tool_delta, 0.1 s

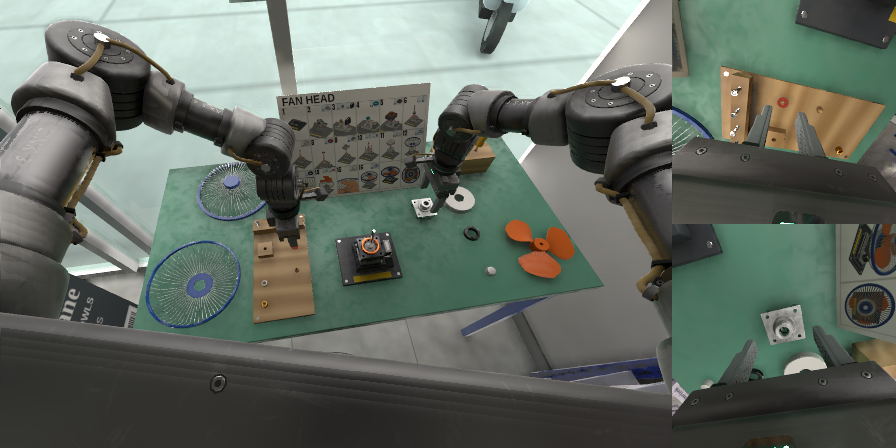R 267 622 482, 0 100 0, -15 0 99, 78. L -111 618 353, 0 100 0, 15 0 -99, 34. Camera 695, 0 85 53, 100 0 0

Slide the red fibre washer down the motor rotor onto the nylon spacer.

R499500500500500500500 L497500522500500500500
